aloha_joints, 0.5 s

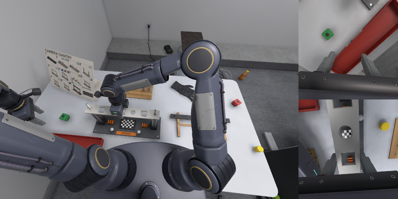R joints -30 55 34 94 -44 63 1, 324 146 206, 0 1 -100, 100 -10 0, 51. L joints 25 10 -30 100 -8 56 -109, 278 537 239, 0 -1 -100, -85 -53 1, 62. Torso joints 537. Base. Head 0 58. Camera 41 2 786, 53 0 -85, 0 -100 0
[0.434, 0.179, -0.530, 1.742, -0.135, 0.969, -1.900, 0.57, -0.532, 0.963, 0.589, 1.641, -0.760, 1.107, 0.009, 0.47, 0.537, 0.000, 0.000, 0.000, 0.002, 1.011]

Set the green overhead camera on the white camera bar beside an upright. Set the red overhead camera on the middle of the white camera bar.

[0.491, 0.466, -0.535, 1.631, 0.047, 0.814, -1.613, 0.57, -0.510, 0.871, 0.621, 1.634, -0.699, 1.197, -0.028, 0.57, 0.537, 0.000, 0.000, 0.001, 0.002, 1.009]
